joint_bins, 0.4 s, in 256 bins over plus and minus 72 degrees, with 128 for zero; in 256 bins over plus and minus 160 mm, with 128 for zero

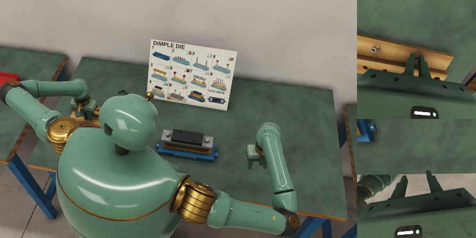R joints 41 57 -30 115 126 -143 -115, 405 -342 171, 0 0 -100, 51 -86 0, 49. L joints 95 83 -123 105 99 -69 57, 344 474 41, 0 0 -100, -23 97 0, 12. Torso joints 390. Base. Camera -340 -391 1352, 54 29 -79, 48 -88 0

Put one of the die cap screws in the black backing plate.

128 128 128 128 128 128 128 114 135 132 134 137 134 111 138 0 128 128 128 128
